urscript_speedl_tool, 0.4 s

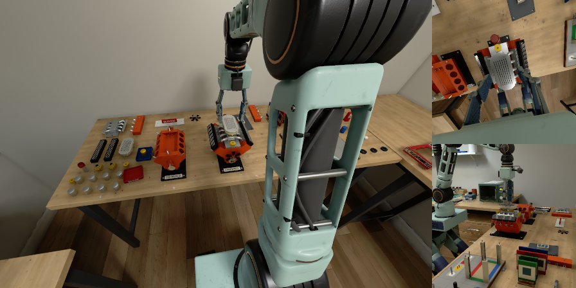R 57 370 516, 0 100 -1, 99 0 15, 70. Base. Camera 1391, 0 71 70, 100 0 0

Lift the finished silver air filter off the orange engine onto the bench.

speedl(in_tool([-0.002, -0.003, 0.025, 0.00, 0.00, 0.00]), a=5)
rq_move(125)
set_base([0.000, 0.000, 0.000])
